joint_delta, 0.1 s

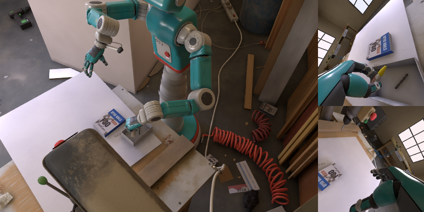R joints 112 19 -73 90 68 -98 66, 415 -15 259, 0 0 -100, 100 0 0, 63, tips 10 -8 81, 14 69 82, 3 70 83, -8 70 80, -19 69 68. L joints 50 44 -32 92 70 -72 -23, 417 162 58, 1 0 -100, -67 74 -1, 10, tips 10 -21 82, 15 -41 83, 4 -40 83, -6 -26 38, -14 -26 34. Torso joints 234. Camera 772 647 1038, -42 -41 -81, -71 70 1

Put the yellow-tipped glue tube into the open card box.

L479488491473485530480490t501488496i499506498m500507497r500500500l500500500
